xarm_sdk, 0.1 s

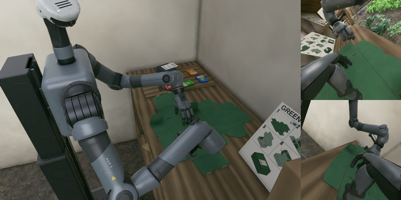R 454 -202 887, 3 22 -97, -3 97 22, 31, tips 17 13 110, 27 79 111, 6 43 75, -13 40 67. L 526 -4 884, 0 0 -100, -4 100 0, 83, tips 17 3 123, 28 -96 125, 6 -97 125, -17 -97 121. Base. Camera 114 -771 1613, 25 78 -57, 94 -34 -6
right.set_servo_cartesian([454.0, -201.9, 886.8, 167.2, 2.1, -178.6])
right.set_gripper_position(279)
right.move_thumb(17.3, 13.3, 109.9)
right.move_index(26.9, 79.1, 111.1)
right.move_middle(5.6, 43.5, 74.9)
right.move_ring(-13.1, 40.5, 66.9)
left.set_servo_cartesian([526.3, -4.0, 884.2, -179.8, 0.1, -177.9])
left.set_gripper_position(738)
left.move_thumb(17.0, 3.5, 123.3)
left.move_index(28.1, -95.9, 124.5)
left.move_middle(5.6, -96.9, 124.6)
left.move_ring(-17.1, -97.0, 120.7)
base.move(0.0, 0.0, 0.0)

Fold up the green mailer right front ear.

right.set_servo_cartesian([430.5, -204.9, 850.5, 169.9, 0.7, -178.5])
right.set_gripper_position(291)
right.move_thumb(17.4, 12.2, 110.4)
right.move_index(27.5, 79.7, 111.6)
right.move_middle(5.6, 43.5, 74.5)
right.move_ring(-13.2, 40.5, 67.1)
left.set_servo_cartesian([526.6, -15.5, 849.0, -179.2, 0.3, -177.9])
left.set_gripper_position(741)
left.move_thumb(17.1, 3.5, 123.3)
left.move_middle(5.6, -96.7, 124.7)
left.move_ring(-17.4, -96.8, 120.7)
